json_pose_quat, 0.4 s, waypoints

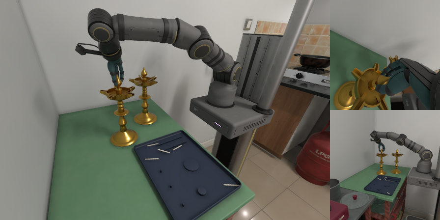R 550 -99 278, 0 1 -100, -52 -86 0, 24, tips 13 20 104, 18 56 105, 4 57 105. Base. Camera 664 483 467, -44 -76 -48, -88 48 4
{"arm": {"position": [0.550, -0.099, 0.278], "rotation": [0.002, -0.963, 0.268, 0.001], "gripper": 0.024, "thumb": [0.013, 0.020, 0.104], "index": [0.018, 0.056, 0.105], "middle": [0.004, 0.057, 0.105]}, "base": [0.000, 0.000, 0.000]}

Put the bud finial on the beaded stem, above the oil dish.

{"arm": {"position": [0.551, -0.098, 0.277], "rotation": [0.003, -1.000, -0.003, -0.002], "gripper": 0.029, "thumb": [0.013, 0.017, 0.105], "index": [0.018, 0.059, 0.105], "middle": [0.004, 0.060, 0.105]}}
